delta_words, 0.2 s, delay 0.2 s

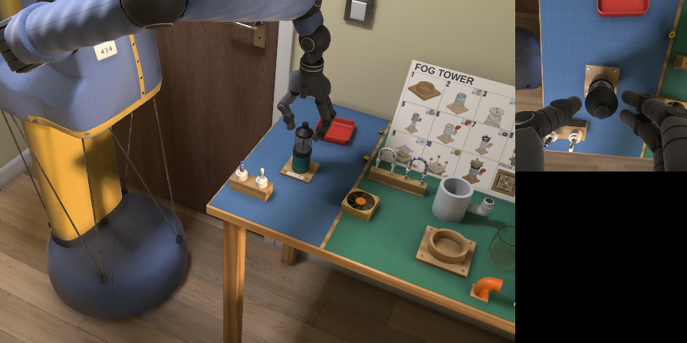R 164 905 1243, 0 100 0, 91 0 -41, 54, tips 0 -39 177, 15 38 178, -15 38 178. Base. Camera 1059, 3 65 76, 100 -4 0

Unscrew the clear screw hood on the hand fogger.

R down 33 near 1 tipaway 1 cw 4 open 1t500500500i500501500m500501500 B500500500
